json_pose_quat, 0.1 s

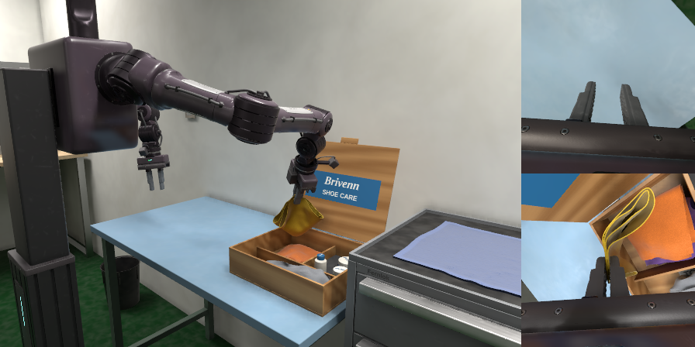R 526 -338 198, 22 40 -89, -43 -78 -46, 5. L 362 216 173, 0 -14 -99, -57 81 -11, 31. Base. Camera -363 -1035 523, 71 68 -21, 69 -72 0
{"right": {"position": [0.526, -0.338, 0.198], "rotation": [0.229, -0.941, 0.243, -0.057], "gripper": 0.005}, "left": {"position": [0.362, 0.216, 0.173], "rotation": [0.020, 0.301, -0.951, 0.066], "gripper": 0.031}, "base": [0.000, 0.000, 0.000]}

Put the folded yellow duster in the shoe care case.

{"right": {"position": [0.529, -0.340, 0.182], "rotation": [0.234, -0.940, 0.243, -0.058], "gripper": 0.000}, "left": {"rotation": [0.020, 0.301, -0.951, 0.067]}}
